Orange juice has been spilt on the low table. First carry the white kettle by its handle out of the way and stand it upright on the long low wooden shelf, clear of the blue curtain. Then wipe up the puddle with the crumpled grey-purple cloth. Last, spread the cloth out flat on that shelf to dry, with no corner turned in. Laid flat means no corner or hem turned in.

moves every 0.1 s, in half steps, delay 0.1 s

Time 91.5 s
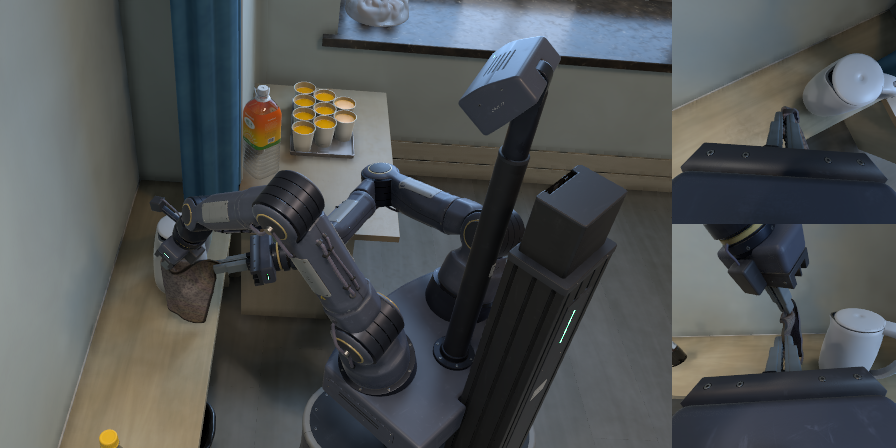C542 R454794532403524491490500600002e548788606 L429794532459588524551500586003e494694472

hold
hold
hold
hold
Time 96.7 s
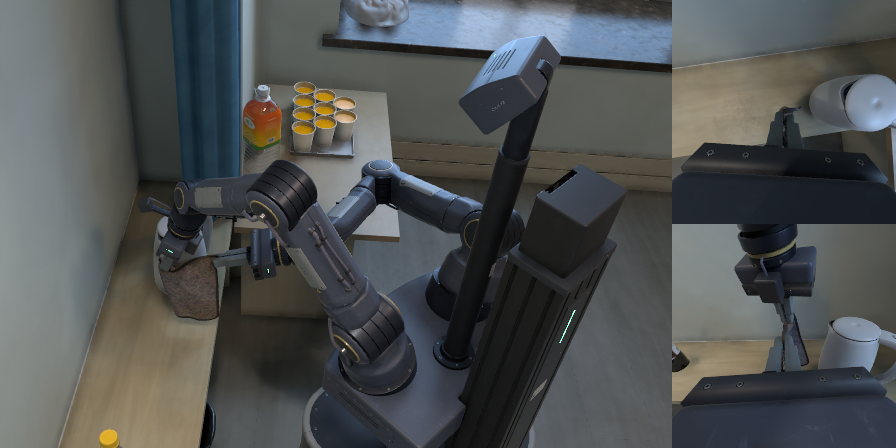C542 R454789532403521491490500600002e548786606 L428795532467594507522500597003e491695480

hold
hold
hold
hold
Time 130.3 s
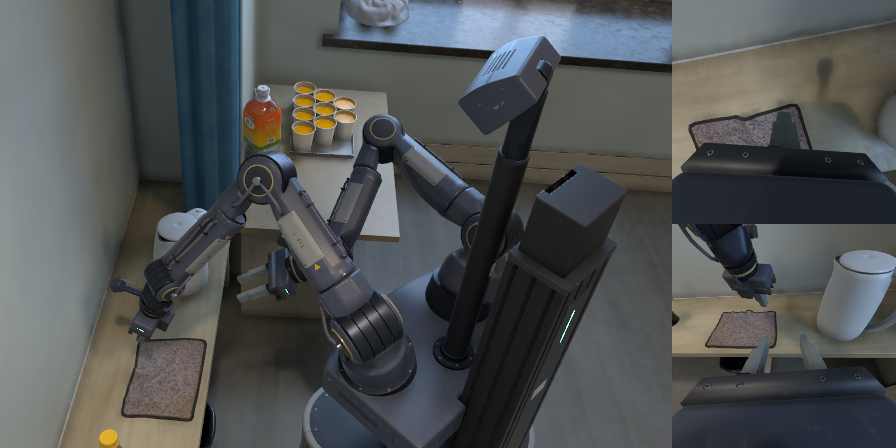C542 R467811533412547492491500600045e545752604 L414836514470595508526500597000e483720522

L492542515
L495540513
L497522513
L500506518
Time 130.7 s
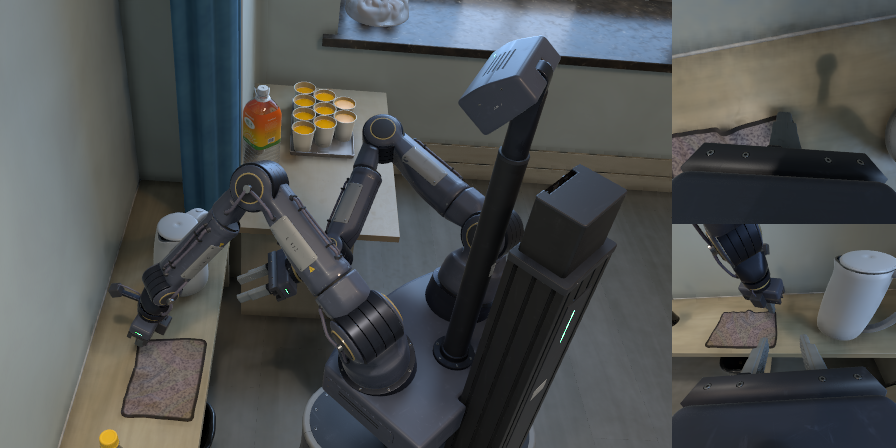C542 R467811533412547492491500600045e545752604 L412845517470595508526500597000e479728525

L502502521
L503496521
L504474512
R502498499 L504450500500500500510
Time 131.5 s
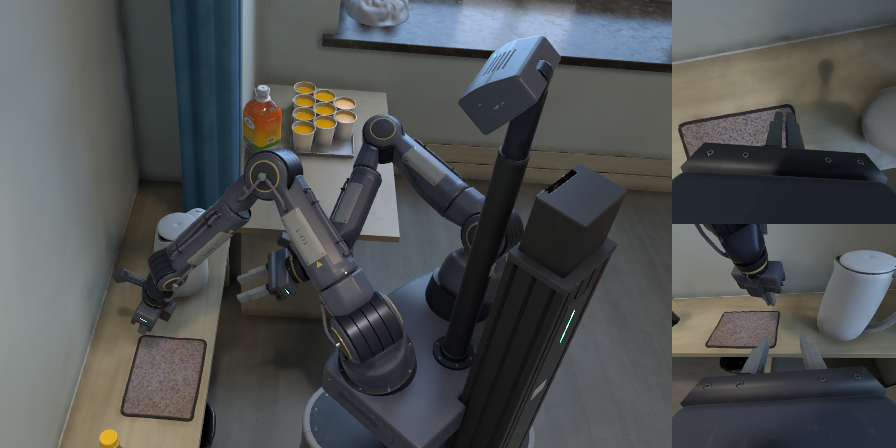C542 R467811532412547492491500600045e545752604 L416832517469595508526500597004e485721525

L558448431501502506500
L559446429501502506515
L559446429503502505500
L558446431503502505510
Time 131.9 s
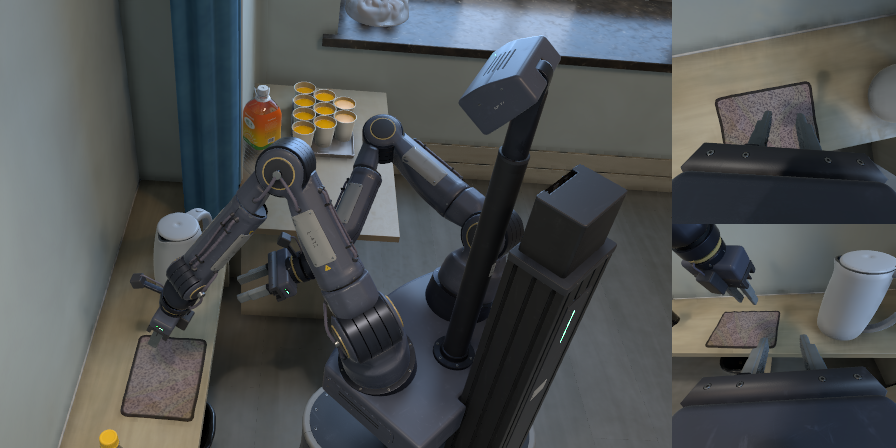C542 R467811532412547492491500600045e545752604 L428821503465593510527500596034e491704511

L556448432501502506500
L554452438501502506500
L536472460
hold
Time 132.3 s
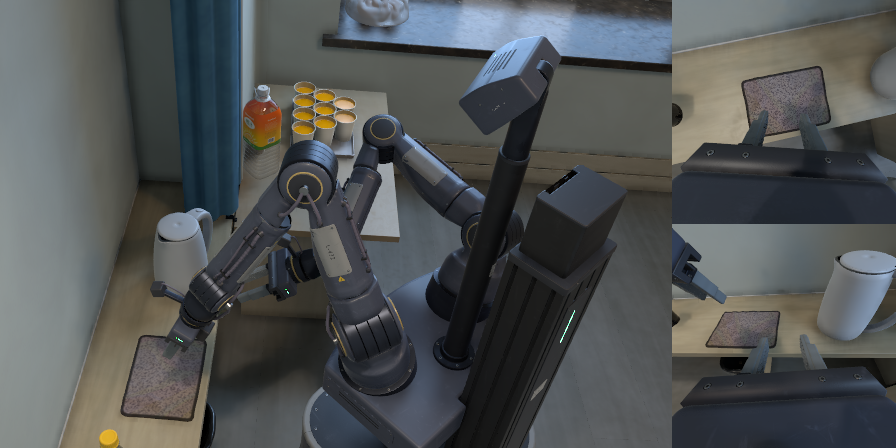C542 R467811532412547492491500600045e545752604 L439811490461591512529499596044e501692491

hold
hold
hold
hold
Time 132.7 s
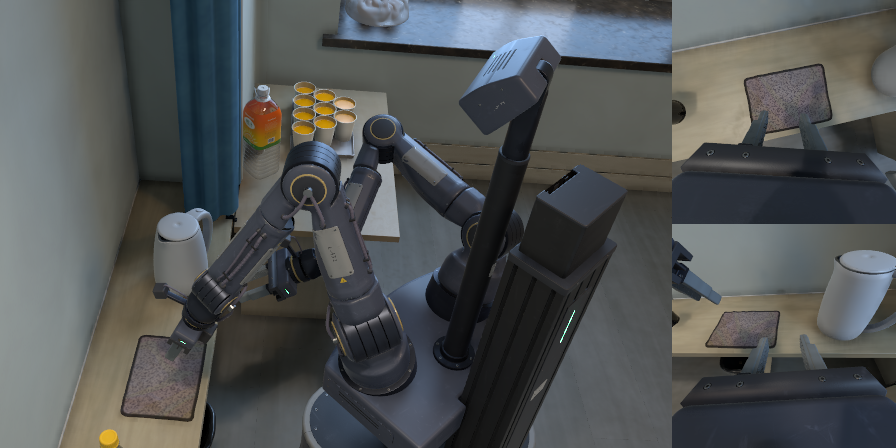C542 R467811532412547492491500600045e545752604 L439811489461591512529500596044e502691489

hold
hold
hold
hold
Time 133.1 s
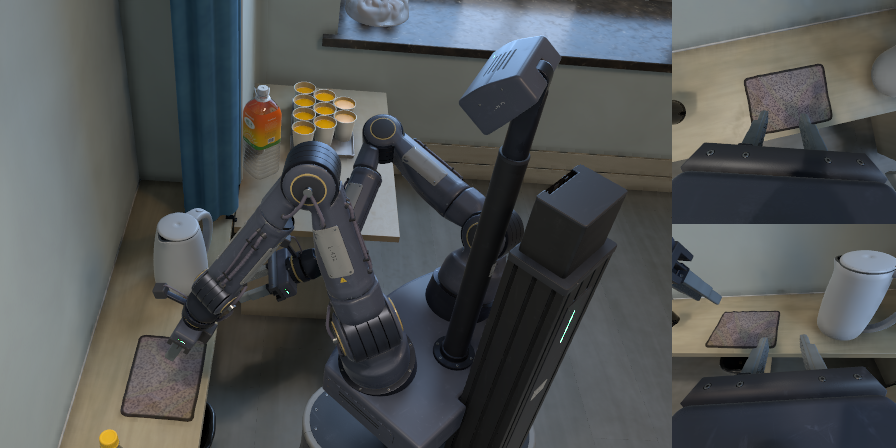C542 R467811532412547492491500600045e545752604 L439811490461591512529500596044e502691489

hold
hold
hold
hold
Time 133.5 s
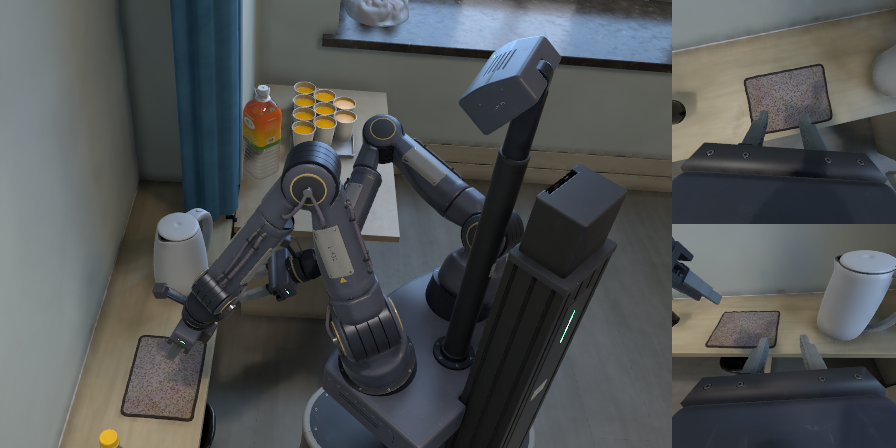C542 R467811532412547492491500600045e545752604 L439811490461591512529500596044e502691489

hold
hold
hold
hold
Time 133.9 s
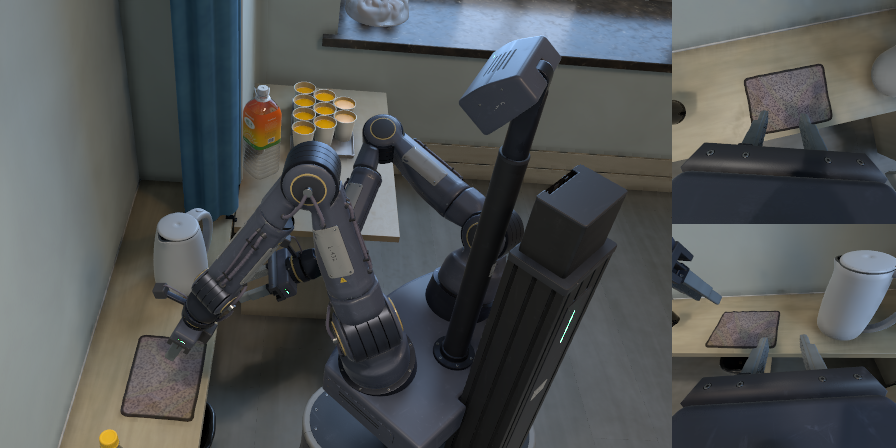C542 R467811532412547492491500600045e545752604 L439811490461591512529500596044e502691489

done
